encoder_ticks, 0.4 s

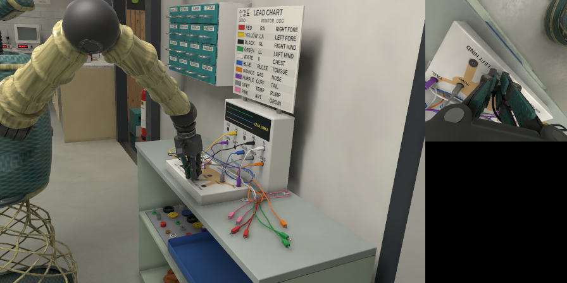R joints 156 53 9 126 -78 -41 19, 615 -367 834, 24 11 -96, -45 89 -1, 11. Torso joints 495. Base. Camera 55 -1498 1328, 47 84 -29, 88 -47 4
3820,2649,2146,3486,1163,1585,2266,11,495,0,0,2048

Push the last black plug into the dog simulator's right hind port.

3798,2624,2166,3466,1205,1552,2247,0,495,0,0,2048
